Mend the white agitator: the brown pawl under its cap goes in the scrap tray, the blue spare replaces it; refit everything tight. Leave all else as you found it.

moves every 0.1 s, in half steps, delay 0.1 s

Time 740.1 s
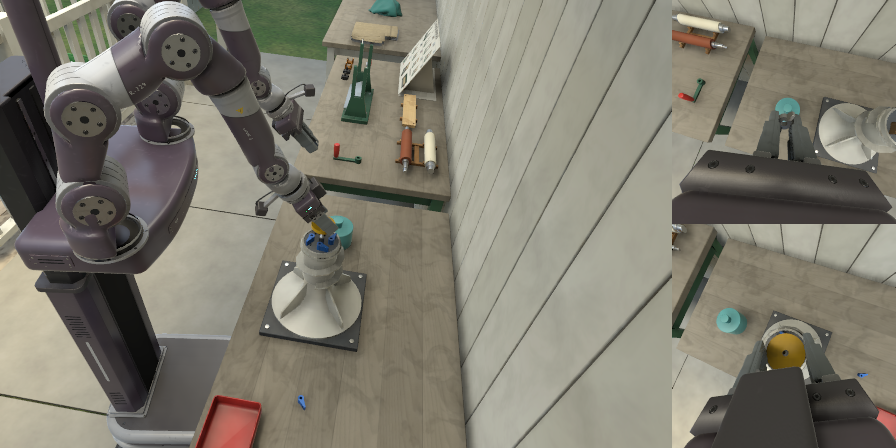C542 R513665435554581521536500407053e448558409 L501659503561579509497514401016e436552493

R530530384500532500500
R535566374500534500500
R531582377498532501500
R527592383497532499500
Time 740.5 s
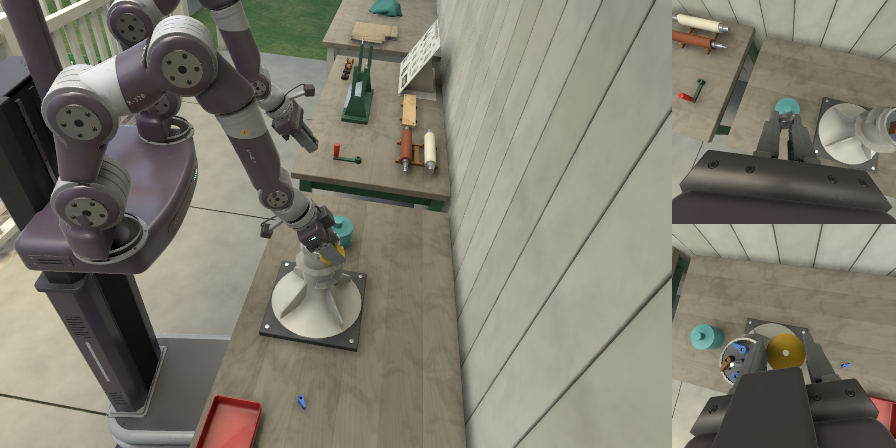C542 R520676411557582509515501401053e458565401 L501659503561579509497514401016e436552493

R523598388497530499500
R521604395499528498500
R520610400499526498500
R518614411498524501500
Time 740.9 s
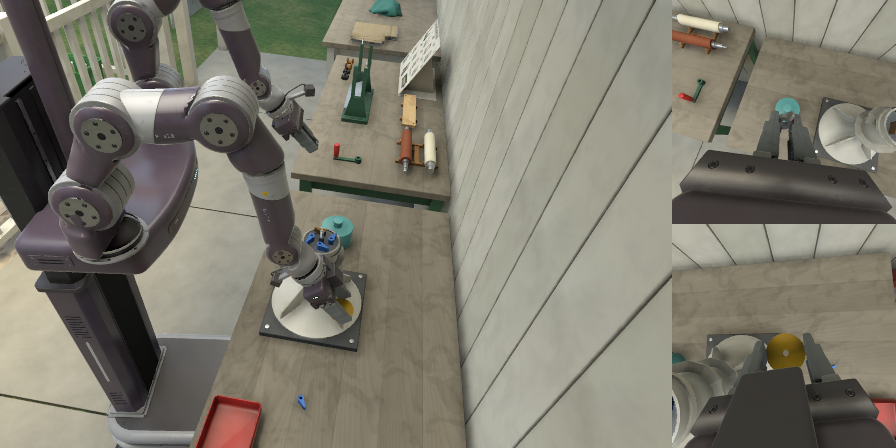C542 R525698390558582498496501400053e472584391 L501659503561579509497514401016e436551493

R518620418498522501500
R515624427499518498500
R511626439499514498500
R504622456499510498500
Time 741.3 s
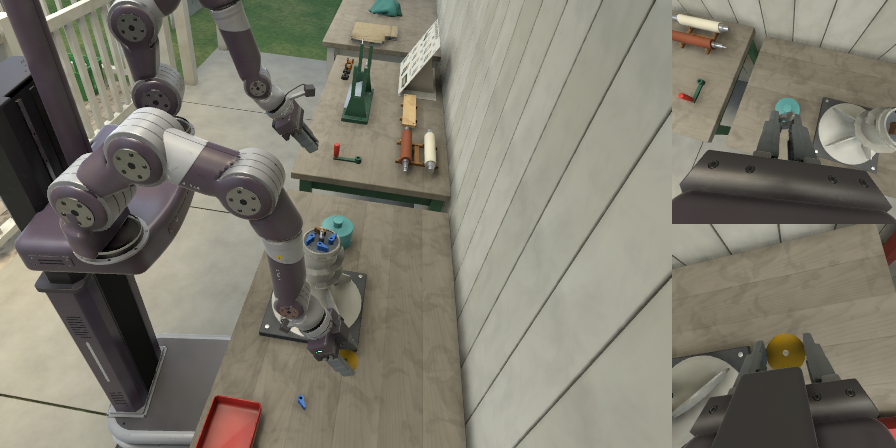C542 R529724374557582491483501401053e479609382 L501659502561579509497514401016e435551493

R502608474498506501500
R499578490
R497548499
R498520501499500498500
